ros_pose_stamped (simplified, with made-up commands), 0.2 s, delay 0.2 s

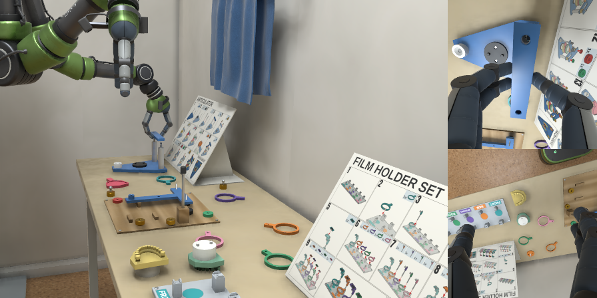R 301 -470 392, 0 1 -100, 14 99 1, 126, tips 0 -75 146, 12 74 147, -12 74 147. L 547 348 128, -5 0 -100, 100 1 -5, 20, tips 0 19 144, 12 -19 146, -12 -19 146. Base. Camera 149 -1443 481, 34 91 -22, 94 -35 3
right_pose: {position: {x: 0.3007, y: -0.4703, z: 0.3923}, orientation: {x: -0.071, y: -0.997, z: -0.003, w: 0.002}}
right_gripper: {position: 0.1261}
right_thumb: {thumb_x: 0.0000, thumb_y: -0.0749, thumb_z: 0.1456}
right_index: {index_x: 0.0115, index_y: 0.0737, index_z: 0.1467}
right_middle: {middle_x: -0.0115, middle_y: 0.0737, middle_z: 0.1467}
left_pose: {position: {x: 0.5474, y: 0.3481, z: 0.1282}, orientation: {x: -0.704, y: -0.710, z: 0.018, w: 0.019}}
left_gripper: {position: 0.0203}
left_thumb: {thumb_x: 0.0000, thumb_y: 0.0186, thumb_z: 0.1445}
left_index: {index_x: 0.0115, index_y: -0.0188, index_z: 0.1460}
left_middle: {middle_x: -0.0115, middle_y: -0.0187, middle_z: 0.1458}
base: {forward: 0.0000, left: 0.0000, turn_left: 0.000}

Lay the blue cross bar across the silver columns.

right_pose: {position: {x: 0.3010, y: -0.4701, z: 0.3924}, orientation: {x: -0.071, y: -0.997, z: -0.003, w: 0.002}}
right_thumb: {thumb_x: 0.0000, thumb_y: -0.0748, thumb_z: 0.1456}
right_index: {index_x: 0.0115, index_y: 0.0736, index_z: 0.1468}
right_middle: {middle_x: -0.0115, middle_y: 0.0736, middle_z: 0.1468}
left_pose: {position: {x: 0.5488, y: 0.3471, z: 0.1242}, orientation: {x: -0.704, y: -0.710, z: 0.022, w: 0.018}}
left_gripper: {position: 0.0054}
left_thumb: {thumb_x: 0.0000, thumb_y: 0.0005, thumb_z: 0.1376}
left_index: {index_x: 0.0115, index_y: -0.0035, index_z: 0.1401}
left_middle: {middle_x: -0.0115, middle_y: -0.0033, middle_z: 0.1401}
base: {forward: 0.0000, left: 0.0001, turn_left: 0.000}
